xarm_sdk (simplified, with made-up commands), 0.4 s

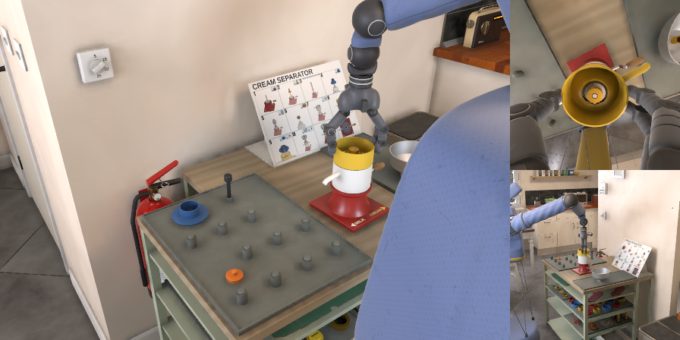R 703 -185 218, 1 1 -100, -26 -97 -1, 102, tips 0 -64 177, 15 61 178, -15 60 178. Base. Camera -289 521 849, 80 -33 -51, -39 -92 -3
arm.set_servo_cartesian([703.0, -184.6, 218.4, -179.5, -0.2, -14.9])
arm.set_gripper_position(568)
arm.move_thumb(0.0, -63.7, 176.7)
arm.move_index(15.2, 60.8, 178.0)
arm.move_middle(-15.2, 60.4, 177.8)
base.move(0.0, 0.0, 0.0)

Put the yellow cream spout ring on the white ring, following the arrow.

arm.set_servo_cartesian([703.7, -184.5, 216.0, -179.4, -0.3, -14.9])
arm.set_gripper_position(485)
arm.move_thumb(0.0, -46.8, 176.7)
arm.move_index(15.2, 47.5, 177.9)
arm.move_middle(-15.2, 47.2, 177.8)
